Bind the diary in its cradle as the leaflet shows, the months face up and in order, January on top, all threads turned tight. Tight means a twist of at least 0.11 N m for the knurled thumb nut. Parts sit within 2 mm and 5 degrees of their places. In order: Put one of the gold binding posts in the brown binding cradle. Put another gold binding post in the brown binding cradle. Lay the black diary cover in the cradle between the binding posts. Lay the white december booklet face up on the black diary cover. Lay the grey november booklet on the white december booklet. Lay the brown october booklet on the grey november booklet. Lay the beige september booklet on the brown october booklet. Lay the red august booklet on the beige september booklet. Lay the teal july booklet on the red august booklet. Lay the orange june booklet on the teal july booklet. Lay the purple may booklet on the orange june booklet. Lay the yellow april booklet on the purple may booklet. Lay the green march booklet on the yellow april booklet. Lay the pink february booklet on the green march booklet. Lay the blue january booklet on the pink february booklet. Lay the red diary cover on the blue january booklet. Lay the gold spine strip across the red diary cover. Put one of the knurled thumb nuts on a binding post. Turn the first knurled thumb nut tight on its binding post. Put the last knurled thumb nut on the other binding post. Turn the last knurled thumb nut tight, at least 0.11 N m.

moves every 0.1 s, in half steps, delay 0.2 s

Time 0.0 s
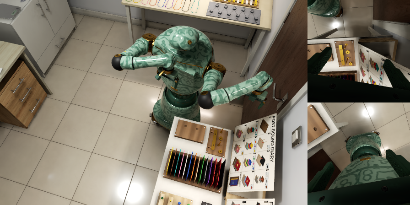C559 R514813473500600499415500553110e444774482 L629804430499600500584501447110e562767413

hold
R501494502e501488504 L501496502
R501484502e501466515 L501486502e501486504
R501472502e500446525 L501472502e501472513
R501460504e501434529 L501460504498500501500e501464515
R501452504498500501500e505430530 L501452504e500458516
R500446500e505428532 L501446502e500452518
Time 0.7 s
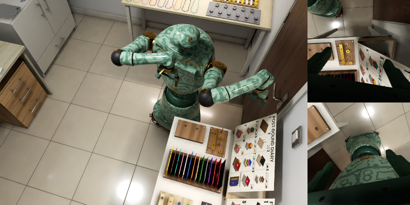C559 R515809473500600499415500553110e444767485 L630800430499600500585501447110e561763414

R500452502500500500500e504438528 L501452502e498458518
R500464502e502454519 L500464500e497468514
R500462500e504454517 L498462500e497466514
R500456498e506448520 L500456500e499462514
R501460502e504452517 L501460502e499464512
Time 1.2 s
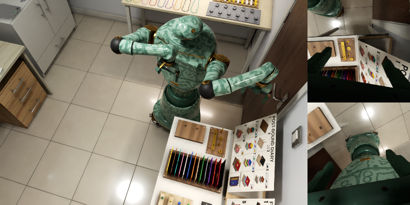C559 R515795473499600499415500553110e446747494 L630786430499600500584501447110e561750420

R501460502e504450517 L500460502e497462514
R500456500e504446519 L498456500e497460514
R498456500e504448519 L500454500e499460514
R500462500e505456515 L500462500e499466512
R500466500e503460513 L500466500e498470510
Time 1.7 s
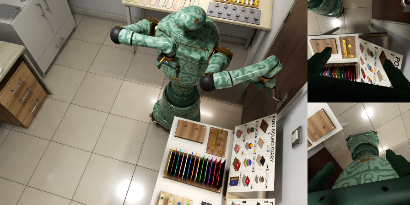C559 R515785473499600499415500553110e447735498 L630775431499600499584501447110e561742423

R500464500e503458513 L500464500e498468510
R500464500e503456513 L500464500500500500500e498468510
R500474500500500498500e502462511 L500472500e496476507
R498486500e501474506 L498486500e497486503
hold
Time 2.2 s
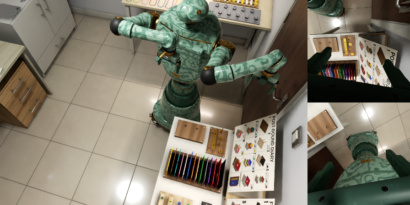C559 R515775473499600499415500553110e448724502 L630766430499600500585501447110e561733426

L500498498500500498500
L500498500
hold
hold
B500499501
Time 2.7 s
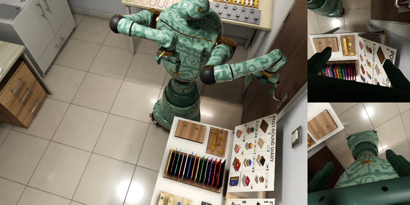C559 R514775473500600499415501553110e448721502 L629765430500600500585500447110e560731426

B500498504
B500496508
B500493512
B500491516
B500489521
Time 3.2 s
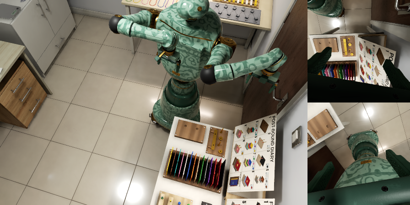C559 R514774473500600499414501551110e447720501 L630765433500600500586500449110e561731427

B500486525
B500483529
B500482533
B500480537
B501477541
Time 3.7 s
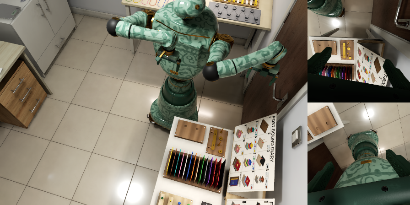C559 R514774474500600499409501542110e444720495 L633765445500600500590500457110e565731433

B501475545
R498500500 B501473549
L500498502 B501471552
B501469554
B501467558
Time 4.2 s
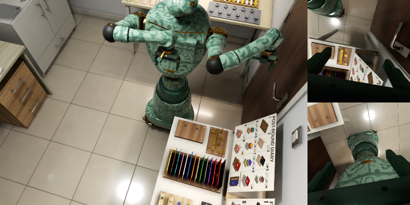C559 R513775474500600499404501528110e441720486 L635765465500600500596500472110e569731441

B501466562
B502465564
B502462568
B502461571
B502460573
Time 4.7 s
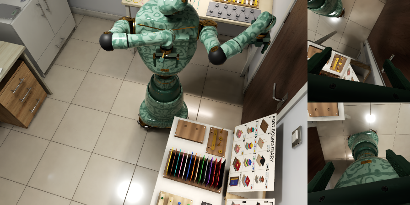C559 R511774476500600499400501505110e439721471 L632765494500600500600500495110e574731455

B502458575
B502457577
B503457578
B503455580
B503454583
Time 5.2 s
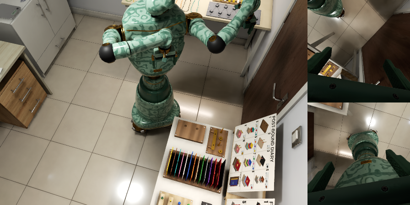C559 R508774476501600499404501474110e442721448 L618765532500600500597500526110e574731478

B503453584
B503453585
B503452586
B503452587
B503452588
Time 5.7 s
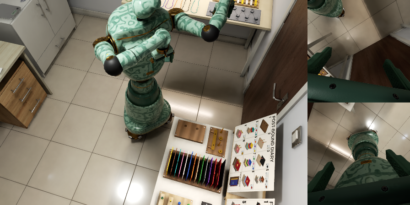C559 R506774476501600500415501447110e449720432 L595765560500600499585500552110e569731494

B503451588
B503452587
B503452587
B503452587
B503452586
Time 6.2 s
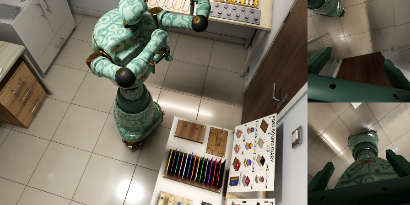C559 R503774475501600500437501423110e464720415 L560765584500600499564500577110e557731513

B503452585
B503453585
B503454584
B503454582
B503455581
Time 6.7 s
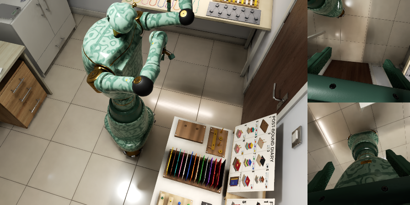C559 R501774473501600500465501406110e483720403 L520765595500600500535500593110e540731527

B502456580
B502457577
B502458576
B502460573
B502461570
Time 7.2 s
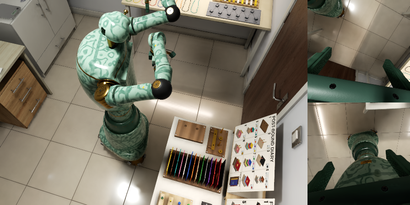C559 R499774471501600501497501400110e507720399 L478765592500600500503500600110e516731534

B502462567
B502464564
B502466561
B501468558
B501469555
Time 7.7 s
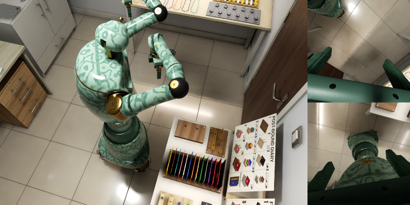C559 R499774469501600501522501403110e525720401 L448765580500600500478500598110e500731535

B501471553
B501473549
B501475544
B500477540
B500480537
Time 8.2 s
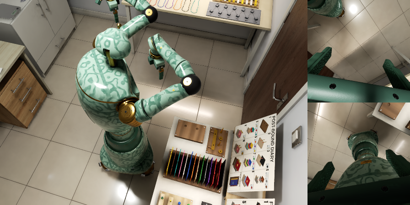C559 R499774467501600501541501409110e537720406 L427765567500600500460500592110e487731532

B500482534
B500484529
B500486525
B501488521
B500490517
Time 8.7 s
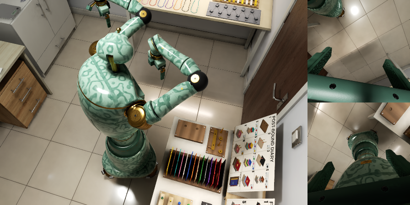C559 R499775466500600501552501414110e544721410 L416765556500600500449500586110e479731529

B500493513
B500496508
B500498504
hold
hold
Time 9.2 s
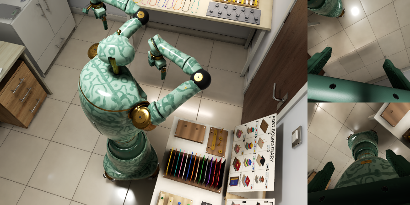C559 R499774466500600501555501417110e547721411 L412765552500600500445500584110e477731528

hold
R498500500
R494500499501500504500
R486502499501502513500e507510496
R478502499501504521500e510514494
R471502501502506527500e514520493
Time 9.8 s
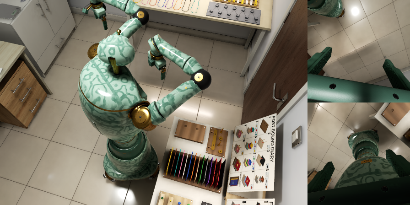C559 R497775466496600502555503416110e548722411 L412765552500600500445500584110e477731528

R463498502502508533500e519526488
R454494502503512542500e522534487
R448486504501516549500e524538483
R447476508501520558500e528546478
R446462512499524566500e529550472
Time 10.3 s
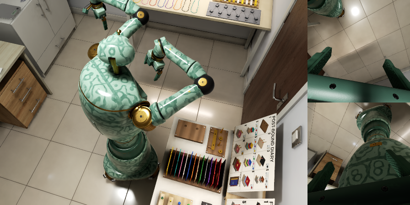C559 R488774466468595505544519413110e551727409 L412765552500600500445500584110e477731528

R451448517498530571500e527556471
R462432524494538579500e529566466
R478420532491544584500e525570463
R503410542485548589500e522572460
R531406552480552594500e519574453
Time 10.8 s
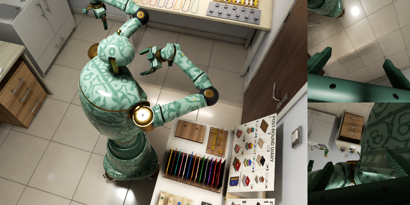C559 R475759472417551522493531405110e559744400 L412765552500600500445500584110e477731528

R566414561473558596500e514576450
R602428565467562599500e509576445
R637454565460564602500e503576441
R664490561455566603500e498574438
R685532552449568603500
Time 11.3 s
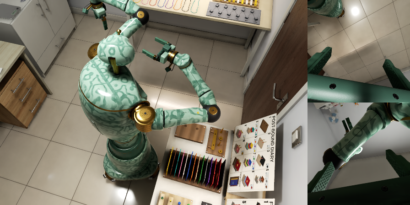C559 R492739486421491560442481421110e562759390 L412765552500600500445500584110e477731528

R694580533443566602500
R687622507440566599500e483560432
R673662481436564596500e477556431
R649692451433562593500e473550432
R623706420430562588500e473538432
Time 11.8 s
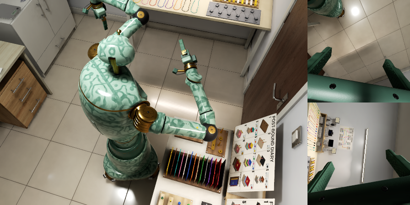C559 R541758495488489599469406485110e560775372 L412765552500600500445500584110e477731528

R601702392431562584500e472524434
R593682368435564577500e474512436
R590656344438566572500e475500439
R583626328444568565500e477490441
R573594322450570556500e477484447
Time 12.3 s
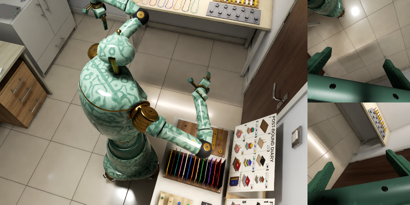C559 R574813464527560575560428536110e551784350 L412765552500600500445500584110e477731528

R556568322453566551500e478480452
R537548332458560546500e481478459
R520530344462556540500e484476463
R508516360468548533500e485480470
R502504377473542529500e484480472
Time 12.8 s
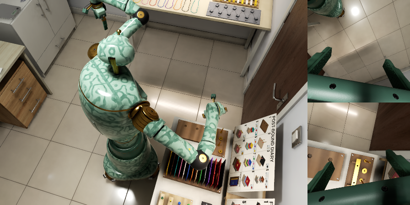C559 R587830419521594528597476507110e545778337 L412765552500600500445500584110e477731528

R496498394476534525500e487480476
R494494412478528522500e490482481
R494492429482524516500e493484486
R494490445487518513500e494490490
R495490462491512510500e496492493
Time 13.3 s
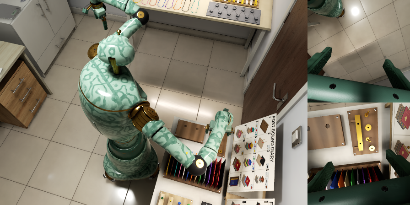C559 R587830394506600506598496481110e542774331 L412765552500600500445500584110e477731528

R495494476495508505500e497494495
R498496489e500498500
hold
R500500500
hold
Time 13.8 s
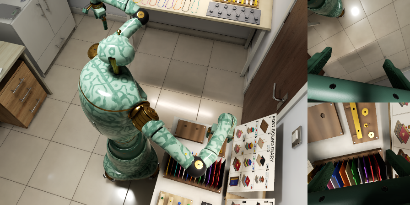C559 R586829386500600500596500473110e541772329 L412765552500600500445500584110e477731528

R500500498500500500460
R504506501500500500460
R507516506500500500460
R514536511500500500460
R523552516498500500469
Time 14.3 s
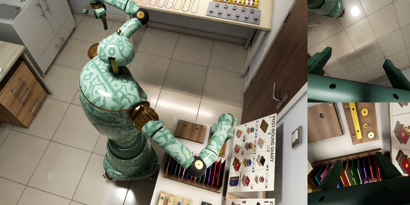C559 R586830387500600500596500473070e541772329 L412765552500600500445500584110e477731528

R530570521
R535580525
R533580524
R530570521500502498500
R523552516
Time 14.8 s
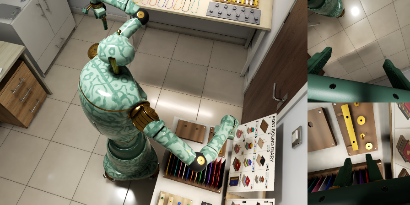C559 R594847392499600500596501473030e544783338 L412765552500600500445500584110e477731528

R516534510500500498500
R509518506
hold
hold
hold
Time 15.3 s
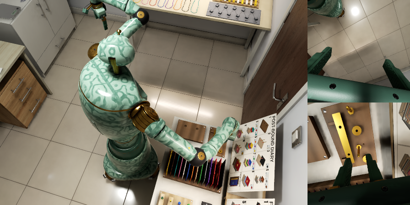C559 R599858395500600500596500473030e546791347 L412765552500600500445500584110e477731528

R498500500
hold
R500502500500502500500
R500506500
R500514500500504500500
R500522500500504500500
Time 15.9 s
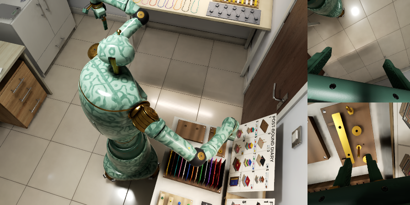C559 R599858395500600500596500472030e546791347 L412765552500600500445500584110e477731528

R500526500500504500500
R499528498
R499528498
R498524500
R500518500
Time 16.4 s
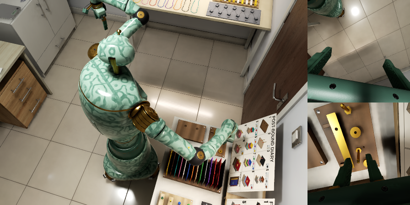C559 R599866395500600500595500469030e545795349 L412765552500600500445500584110e477731528

R500512500
hold
hold
R500500500
hold
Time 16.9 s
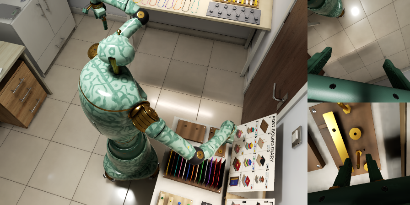C559 R599869395500600500595500469030e545796350 L412765552500600500445500584110e477731528

R498500500500500500470
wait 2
R500498500
hold
R500492500
R498484501
R490474506
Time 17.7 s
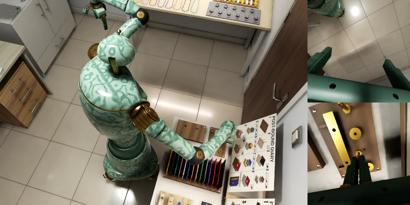C559 R599869395500600500595500469004e545796350 L412765552500600500445500584110e477731528

R476466515
R457468527500498500500
R438478539
R425486546500498502500
R416492552500496502500
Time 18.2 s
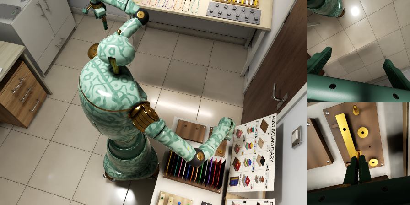C559 R592862400501600500595499470004e544793346 L412765552500600500445500584110e477731528

R411494557501496502500
R411494557501496502500
R411496557500496502500
R413496556500496502500
R418500553500496502500
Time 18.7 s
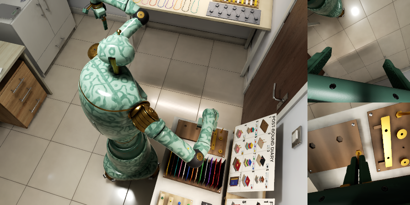C559 R571860413500600500596500473004e544795346 L412765552500600500445500584110e477731528

R427506547500496500500
R442512536
R457516527e489528522
R471516518
R481512510
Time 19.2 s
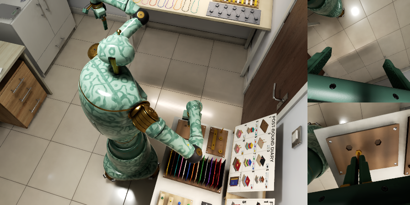C559 R551861426500600499597500476004e544801354 L412765552500600500445500584110e477731528

R491508504
hold
hold
hold
R500500500500498500500
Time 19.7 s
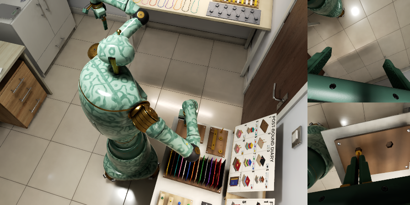C559 R547864428500600500597500476004e542805356 L412765552500600500445500584110e477731528

R500502500
R500504500
R500508502
R500508502
R500508500
R500508498
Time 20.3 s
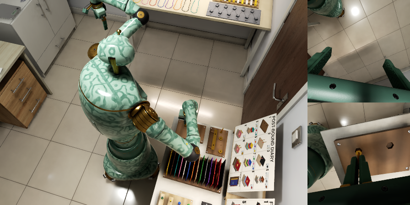C559 R547865429500600499597500477004e541805357 L412765552500600500445500584110e477731528

R500508500
R500508500
hold
R498502500
hold
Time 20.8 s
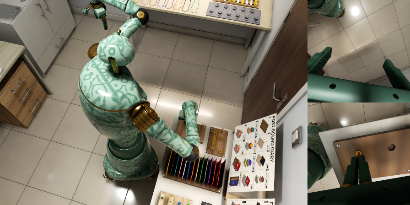C559 R547867429500600499597500477004e541806357 L412765552500600500445500584110e477731528

hold
hold
R500500500500500500526
hold
hold
hold
